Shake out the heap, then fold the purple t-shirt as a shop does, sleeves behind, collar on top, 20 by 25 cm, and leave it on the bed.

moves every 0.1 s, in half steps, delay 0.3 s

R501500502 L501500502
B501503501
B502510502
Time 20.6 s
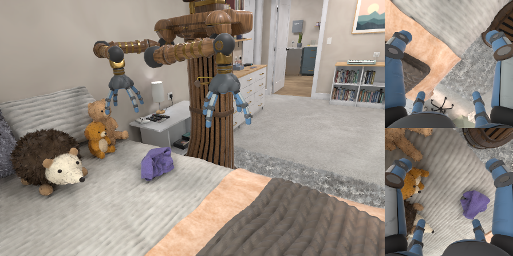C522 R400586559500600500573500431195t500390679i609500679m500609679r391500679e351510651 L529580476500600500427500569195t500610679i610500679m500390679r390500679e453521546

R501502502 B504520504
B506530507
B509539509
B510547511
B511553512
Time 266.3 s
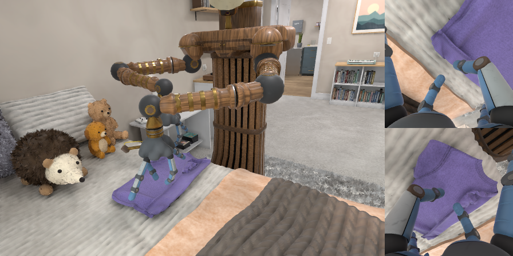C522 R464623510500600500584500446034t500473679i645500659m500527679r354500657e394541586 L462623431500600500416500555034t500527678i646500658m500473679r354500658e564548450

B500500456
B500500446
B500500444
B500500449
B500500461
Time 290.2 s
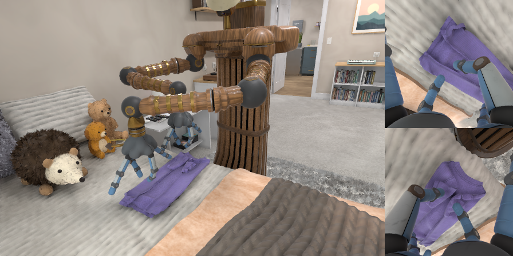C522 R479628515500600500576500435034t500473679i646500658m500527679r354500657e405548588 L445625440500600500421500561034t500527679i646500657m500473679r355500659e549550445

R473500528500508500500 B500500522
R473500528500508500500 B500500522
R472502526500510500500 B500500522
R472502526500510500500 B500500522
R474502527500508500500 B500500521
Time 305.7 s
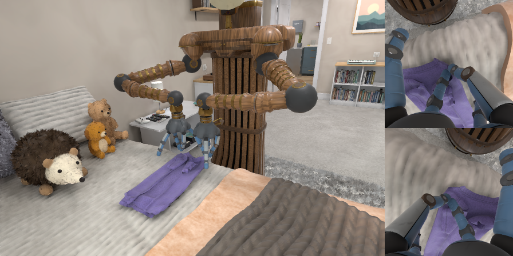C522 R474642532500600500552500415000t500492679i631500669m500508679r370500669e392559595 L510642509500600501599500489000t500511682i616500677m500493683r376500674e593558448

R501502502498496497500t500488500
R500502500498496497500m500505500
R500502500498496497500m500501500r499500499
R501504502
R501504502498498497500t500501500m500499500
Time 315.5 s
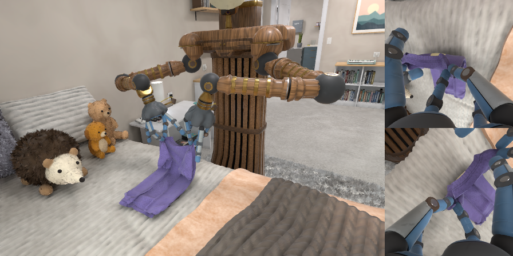C522 R457612504531593483446503416001t500502675i615500677m502523676r384500677e389561609 L493609480470594519594526521000t500511682i615500677m501492683r376500674e616552449

R484486469507526493500 L484486472509472496500e488484496
R484486469508528494500e503480476 L482488473509470496500e484488494
R486488471508528494500e502480474 L482490473509470496500e482490498
R485490474508526494500e503486476 L485490474509470496500e484490498
R486494476507524496500e504490478 L489492476509472496500e486492497
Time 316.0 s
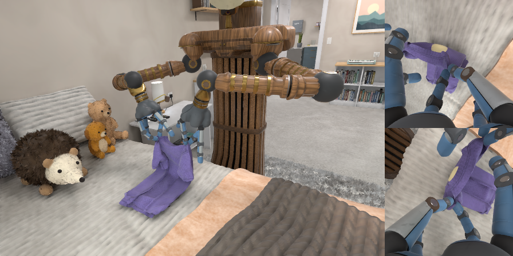C522 R453606495534592481425514435001t500502675i615500677m502523676r384500677e389559604 L488604471468593520586520547000t500511682i615500677m501492683r376500674e614550448

R490494478504520495500e504490481 L489494481509478496500e486492497
R492496484504516495500 L490498485506482498500
R492498488503512498500 L493500490503486498500
L498500497
hold
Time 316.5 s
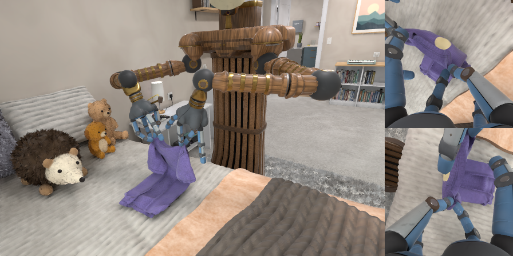C522 R449604487534592481413523456001t500502675i615500677m502523676r384500677e390555599 L483602463466592520570511570000t500510682i615500677m502492683r376500674e611548448

hold
hold
L501502502
hold
R501500502500502500500
hold
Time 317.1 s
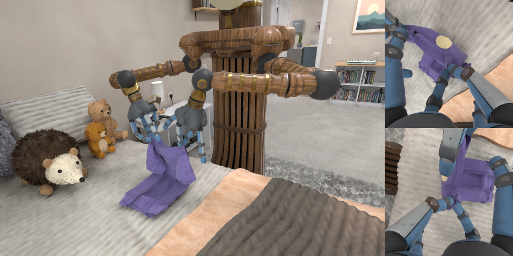C522 R448604486534592480412523458001t500502675i615500677m502523676r384500677e390555598 L483602463466592520568510572000t500510682i615500677m502492683r376500674e610547448

R501500502500500500500
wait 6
R504502507498496501500 L504502507498504501500
R507504514497490502500 L508504512497510502500
R511504519495484503500 L511506517495516503500
R513506523493482504500 L513508520492522503500
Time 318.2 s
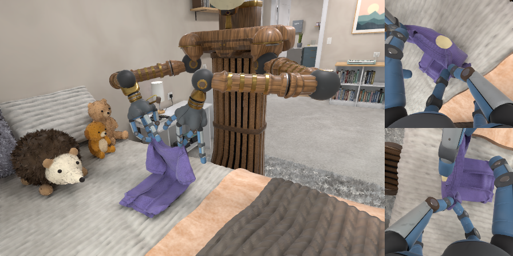C522 R448604486534592480412524459001t500502675i615500677m502523676r384500677e390555598 L483602463466592520568510572000t500510682i615500677m502492683r376500674e610547448

R513510527493478507500 L517512525491526504500
R517512532491474508500 L519514528491528504500
R518514534492474506500 L520516530489528505500e508502502
R518516534492474506500e497506517 L518518531489528505500e509504503
R517518532493474507500e498504516 L518518531491530504500e507508500
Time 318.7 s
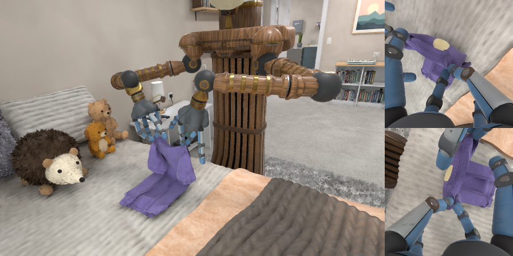C522 R451605491533592480419517444001t500502675i615500677m502523676r384500677e390557601 L486603467467592520579516559000t500511682i615500677m502492683r376500674e613550448

R517518532491472508500e499506513 L518520531491530504500e506508501
R518520534493472507500e499506513 L518522531489526502500e503506501
R518524534494472509500 L519524533490524499500e500504500
R518528534495470511500 L520526534492522498500e497502499
R519530536495470511500 L519528533492522498500e497504499
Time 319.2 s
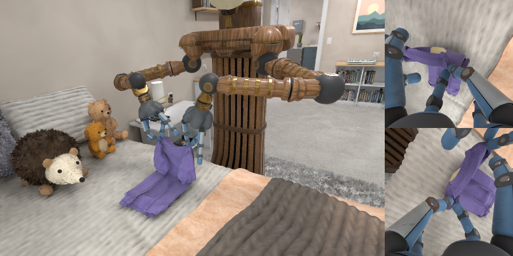C522 R456609500532593481435506424001t500502675i615500677m502523676r384500677e389560607 L491608475468593520592525532000t500511682i615500677m501492683r376500674e616552449

R518532534495470511500 L519530533490524499500e497502499
R518532534495470511500 L520530534490524499500e497502499
R517532532495470511500 L518530534490522499500e494504499
R517530529495472511500 L517530532492520498500e493496497
R516530528497472509500 L517528529492516496500e486498497
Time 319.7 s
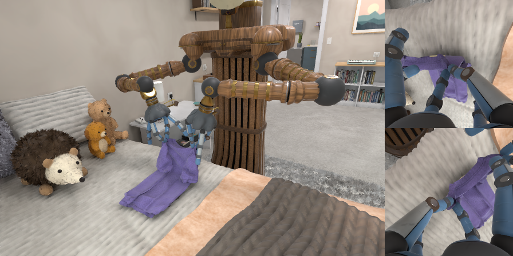C522 R460617510528595484460496409001t500502675i615500677m501523676r384500677e389562611 L496616484473595517596526508000t500511682i615500677m501492683r376500674e617554449

R513528527498470508500 L516526528494512494500e483498497
R513526527499470510500 L515528526494510494500
R512526526498470511500 L515528526494512494500
R514528524498470511500 L515526526494512494500
R514528524498470511500 L515528526494510494500
